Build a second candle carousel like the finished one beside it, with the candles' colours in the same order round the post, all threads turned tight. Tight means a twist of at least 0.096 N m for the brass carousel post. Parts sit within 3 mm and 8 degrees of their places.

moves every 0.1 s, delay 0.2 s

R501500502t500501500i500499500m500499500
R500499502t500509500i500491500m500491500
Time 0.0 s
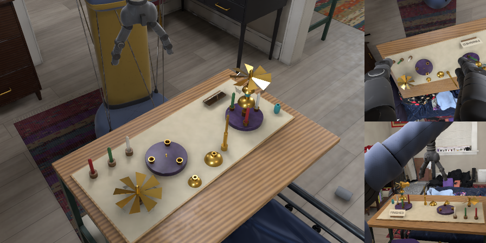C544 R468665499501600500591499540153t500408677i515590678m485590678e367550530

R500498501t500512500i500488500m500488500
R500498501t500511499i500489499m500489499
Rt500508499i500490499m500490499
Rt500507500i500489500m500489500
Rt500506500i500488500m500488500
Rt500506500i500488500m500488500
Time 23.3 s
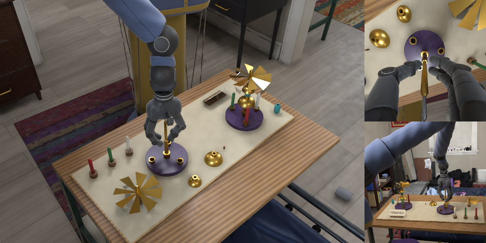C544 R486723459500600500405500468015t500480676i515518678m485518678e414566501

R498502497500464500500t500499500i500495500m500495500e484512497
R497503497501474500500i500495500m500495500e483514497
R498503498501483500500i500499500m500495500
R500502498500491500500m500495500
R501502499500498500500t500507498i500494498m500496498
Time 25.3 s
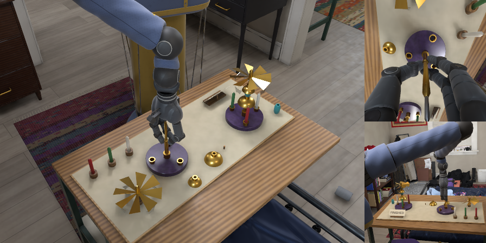C544 R489723459500600500433500574000t500487675i515513679m485498673e400589496

R500502494499550500500e496509499
R499502494500550500500e495511499
R499502495500550500500e495511499
R498502495499550500500e496511499
R497502495499550500500e493509500
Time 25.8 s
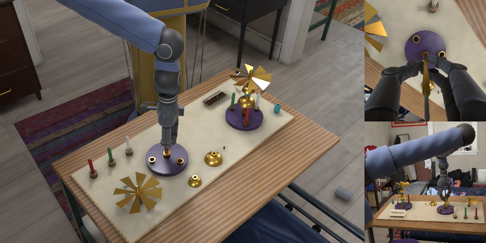C544 R490723457500600501521499598000t500487675i515513679m485498673e397597495

R496502496500550500500e494509500
R496502497500549500500e495509500
R496502497500549500500e496509500
R495502498499548500500e496510500
R495502499499548501500e496508500
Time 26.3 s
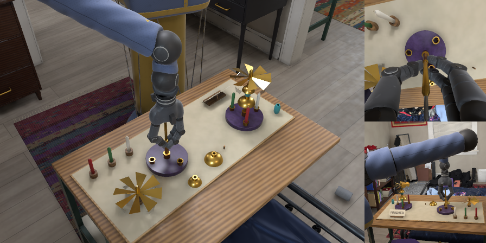C544 R488723455500600500592500540000t500487675i515513679m485498673e394604494

R495502500500548500500i500476489e495506501
R496502501500548500500
R496502501500548500500
R497502502500547501500
R498502502500547501500e498504500
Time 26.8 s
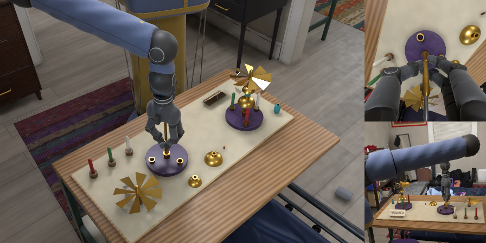C544 R486723455500600500588499452000t500487675i515513679m485498673e390610495

R498502503500547500500e498501501
R499502503500542500500e503488500
R499502502501534500500t500513494i500481492m500496498e506473500
R500503501501523500500t500505498i500493498m500499499e508470500
R500502500500513500500t500499500i500501500m500501500e506478501
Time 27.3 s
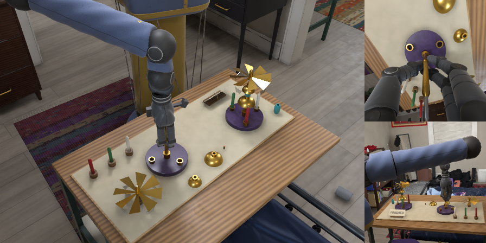C544 R485723457500600499523499403000t500487675i515513679m485498673e388613495

R500502499500506500500t500498500i500502500m500502500
Rt500497500i500503500m500503500
Rt500496500i500504500m500505501
R499502499t500492500i500506499m500515503
Rt500493501i500504499m500516504
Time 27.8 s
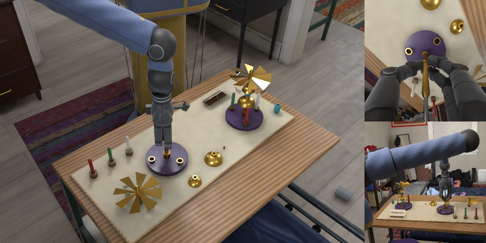C544 R485723457500600500505499400003t500483676i515516679m485500673e390605495

Rt500498501m500514503
Rm500508502
hold
Rm500502501
R499502499i500499500
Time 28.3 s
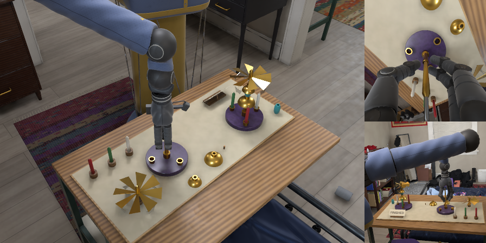C544 R485723458500600500505500400019t500478677i515521678m485518677e390605495

Rm500501500
Rm500501500
hold
R500502499500501500500
R500502498500499500500
R499502498501494500500
R499502497501486500500e504490500
R500502497500476500500
R501501496500466500500
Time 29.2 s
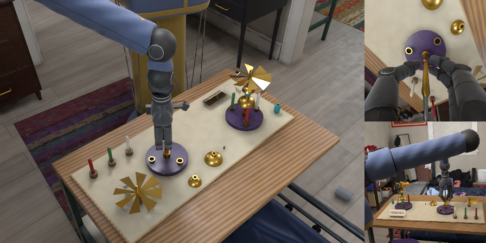C544 R485723457500600500508500400019t500478677i515520678m485520678e390604495

R501503496500458500500e508487500
R502502495500454500500e510484500
R502501496500452500500e511484500
R503502497501452500500e511485500
R503502497501451500500
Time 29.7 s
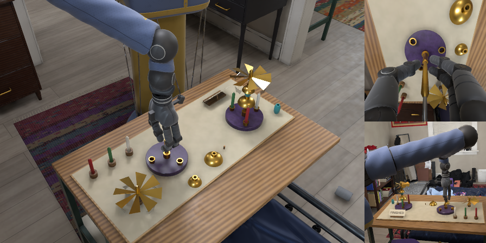C544 R486723456500600500568500427019t500478677i515520678m485520678e393599495

R503502498500450499500e511483501
R503502499500450499500
R503501500500450500500e512481502
R502502501501450500500
R502502501501450500500e513481502
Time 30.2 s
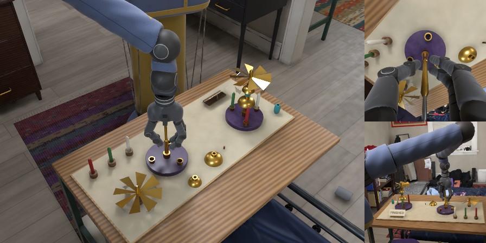C544 R488723455500600500599500511019t500478677i515520678m485520678e398592495

R502502501500450500500
R502501502500450500500e511478504
R501502503501450500500
R500502502501450500500e512480504
R499502502500450499500
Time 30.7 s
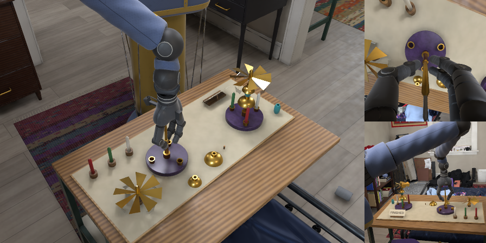C544 R489723457500600500548500588019t500478677i515520678m485520678e404583496

R498502503500450499500e511478506
R497502502500450500500
R497501502501450500500
R497501501501450500500e514478507
R497502501500451500500
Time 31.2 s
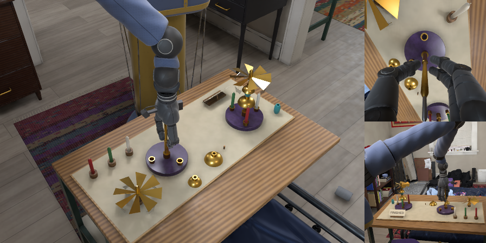C544 R489723459500600500456500590019t500478677i515520678m485520678e410574499

R496502500500453499500
R496502500501454499500e503490504
R495501498501454500500e499495502
R495502498500454500500t500502500i500498500m500499500e498497501
R496502498500454500500t500505500i500495500m500495500e498497501
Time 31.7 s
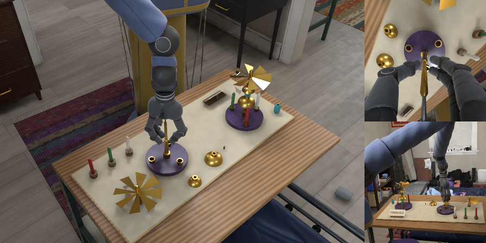C544 R488723460500600500402500520019t500478677i515520678m485520678e415566501

R497502497500455500500t500505500i500495500e498497502
R498502496501456500500t500505500i500495500m500495500e495502500
R498502497501461500500t500500499i500495500m500495500e488509498
R498502497500469500500t500499500i500495500m500495500e483512497
R498503497500477500500i500499500m500495500e487511497
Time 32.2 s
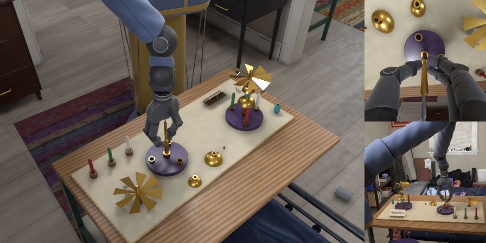C544 R486723459500600500421500439010t500482677i515515678m485515678e413568501

R499503498501486500500m500495500
Rt500503499i500497499m500499500
R501502500500502500500t500512495i500490496m500494496
R500502500500507500500t500519492i500484493m500488494
R500502500500513500500t500518492i500482492m500488494
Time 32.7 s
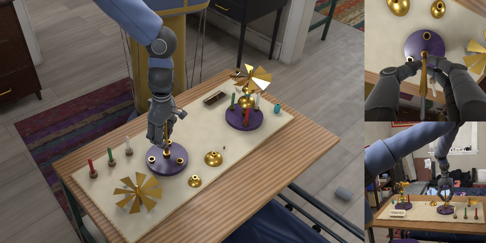C544 R485723458500600500449500414007t500482677i515513679m485509678e408573499

R501502500500523500500t500515493i500482493m500493497
R502502501500533500500t500508497i500486495m500501501
R503501501500542500500t500507497i500488495m500503501
R504502500500548500500t500510496i500485494m500501500e493510498
R504502499500550500500t500512494i500483493m500498499e494510498
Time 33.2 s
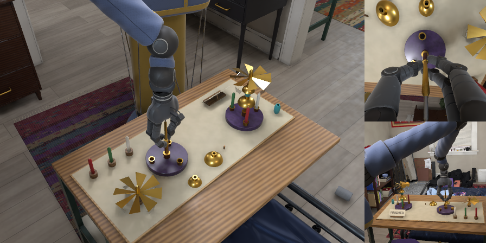C544 R486723459500600500422499437000t500486675i515513679m485500673e405576498

R504502498500550500500t500515493i500481492m500495498e493511498
R504502497500550500500t500518491i500479491m500493497e495514497
R504502497499550500500i500478490e495514497
R503502496499550500500t500518491i500477490m500494497e495512498
R502502495500550500500e496511498
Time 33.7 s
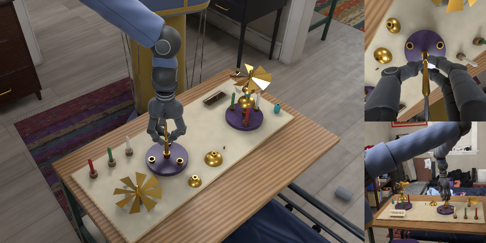C544 R488723460500600500403500525000t500487675i515513679m485499673e401585496

R502502495500550500500e496512498
R501502494500551500500e496512498
R500502494499550500500e495511499
R499502494499550500500e495511499
R499502495500550500500e495511499
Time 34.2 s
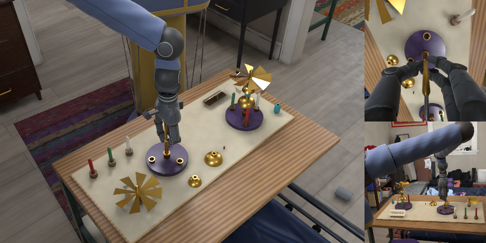C544 R490723458500600500464499593000t500487675i515513679m485498673e399593495

R498502495500550500500e496510499
R497502495500550500500e494509500
R496502496499550500500
R496502497499550500500
R496502498500550500500e495509500
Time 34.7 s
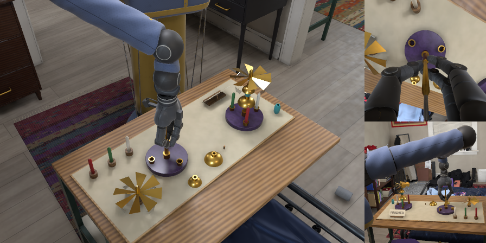C544 R489723456500600500555500584000t500487675i515513679m485498673e396601494

R496502498500548500500e497506500
R496502499500547501500e496507500
R496502500500548500500e496510500
R496502501500548500500e494507501
R496502502500548500500e495506501
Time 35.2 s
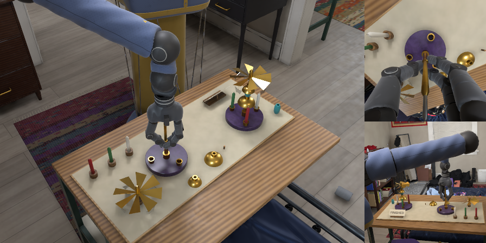C544 R487723455500600500600500506000t500487675i515513679m485498673e392607494

R497502502500547501500
R498502503500548501500t500518492i500476489m500495498
R499502503500548500500e496507501
R499502503500545500500e501496500
R500502502500538500500e505478500
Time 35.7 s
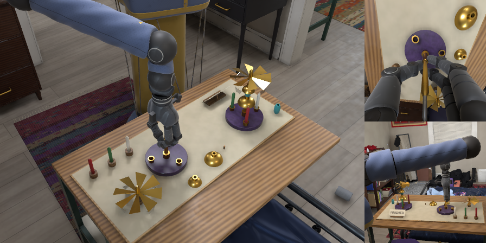C544 R485723456500600500566500425000t500487675i515513679m485498673e388613495

R501503501500528500500t500509496i500487495m500498499e508470500
R500502501501518500500t500500499i500501500m500501500e509475500
R501502500501510500500t500499500i500501500m500502500e508481500
Rt500498500i500502500m500503500
R500502499t500497500i500503500m500504500
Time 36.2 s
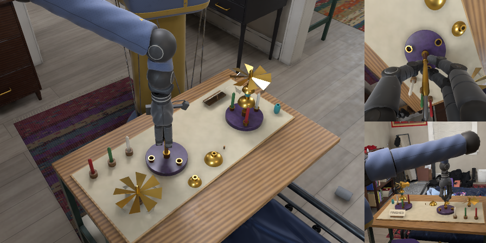C544 R485723458500600500509500400000t500486676i515514679m485498673e389606495

Rt500493500i500506499m500513502
Rt500492500m500515503
Rt500495501m500514504
Rt500500501i500501500m500509503
Rm500506502
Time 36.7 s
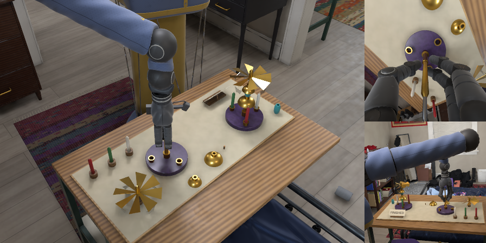C544 R485723458500600500506500400017t500477676i515520678m485512675e390604495

Rt500502500
R499502498500497500500
R500502497500490500500
R500502497500480500500
R500502497500470500500e506489500
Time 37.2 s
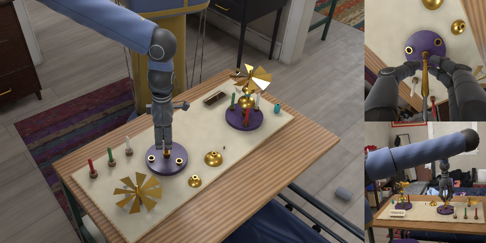C544 R485723458500600500508500400019t500478677i515520678m485519678e390604495

R500503496500461500500
R501503496501455500500e509485500
R502502496501453500500e510484500
R503501496500452499500e508483501
R503502498500452500500e509484501
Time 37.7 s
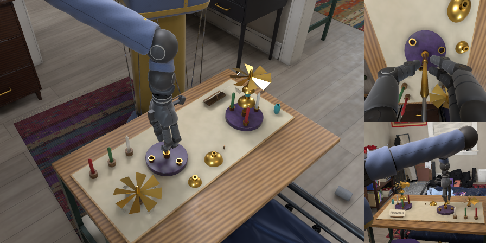C544 R486724456500600500563500422019t500478677i515520678m485519678e393600495

R503501498500452500500
R503502499501450500500e511483501
R503502499501450500500
R503502500500451500500e512481502
R502503501500451500500
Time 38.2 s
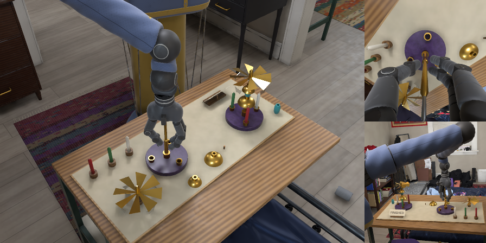C544 R488723456500600500600500504019t500478677i515520678m485519678e398593495

R502501501501450500500e511480503
R501502501501451500500
R501502501500451499500e511479504
R500502503501450499500
R500501502500450500500
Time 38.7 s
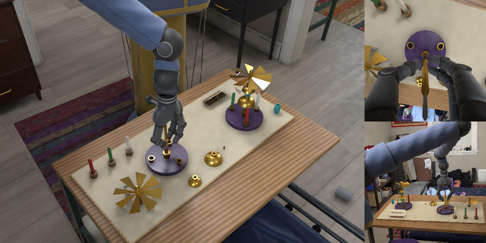C544 R489723457500600500556500583019t500478677i515520678m485519678e404584496

R499502502500450500500e513479505
R498502502501450500500
R498501502501451500500t500505500i500495500m500496500e513478506
R497502502500451499500
R496502501500452499500t500505500i500494500m500496500
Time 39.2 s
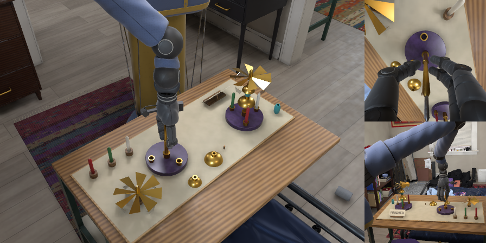C544 R489723459500600500465500594019t500478677i515520678m485519678e410575498

R496502500500458500500t500505500i500494500m500496500e498498501
R497502500500466500500t500501500i500494500m500496500e487512497
R497503499501476500500i500499499m500496500e485514497
R498503499501485500500t500499499i500500499m500495500e489511498
Re492509498
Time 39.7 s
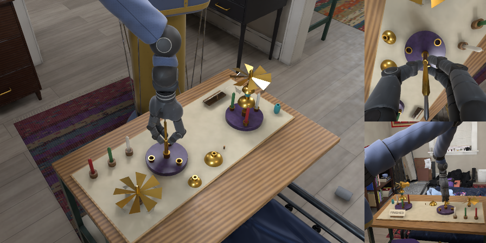C544 R488723460500600500408500539008t500484677i515514679m485514678e409573499

R500502499500500500500m500495500e493508498
R501502499500505500500t500506498i500496499m500498499e490511498
R501502498500510500500t500512496i500491497m500494497e487518497
R502502498500518500500t500512496e483531495
R502502497500527500500i500490496m500495498e485531495
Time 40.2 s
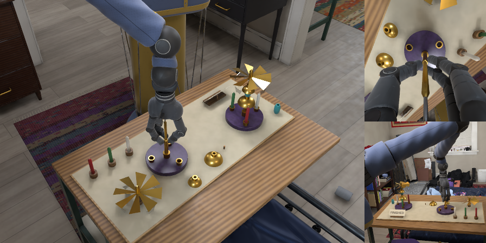C544 R488723460500600500404500529006t500483676i515514678m485508678e404580497

R502502497500536500500i500489496
R503502496500543500500t500511495i500486494m500497498
R502502496500546500500t500513494i500484494m500496498
R502503495500547500500t500516493i500482493m500494497e498508499
R501503495500546500500t500518492i500481492m500493497e503502499
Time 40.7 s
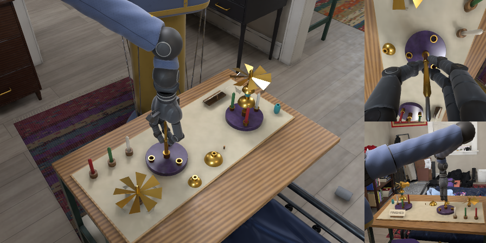C544 R489723459500600500435500576000t500487676i515514678m485502675e397595495

R500503496500543500500t500520490i500478490m500491496e501500500
R500504496499544500500i500477490m500492496e500506499
R499505496499545500500t500521490m500492496e498510499
R499506496500537500500e498509499
R499506497500528500500e500507499
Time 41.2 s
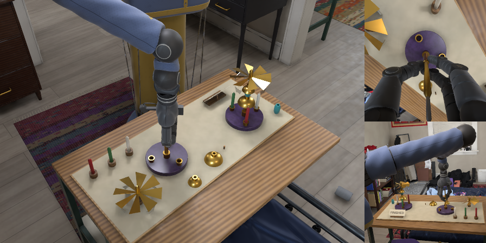C544 R489723457500600500515500599000t500488675i515514678m485499673e396599495

R500507497500523500500e498504500
R500507498500522500500
R499507498500522500500
R499508498500521500500
R499508498499522500500
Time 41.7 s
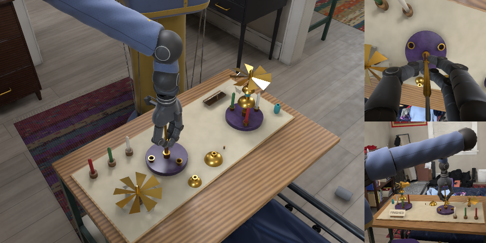C544 R489724456500600500565500576000t500488676i515514678m485499673e395604494

R499508498499522500500e501496500
R499508498500522499500e502487501
R499508498500521499500e500492501
R499507498500522500500e500501500
R499508498500521500500e498504500
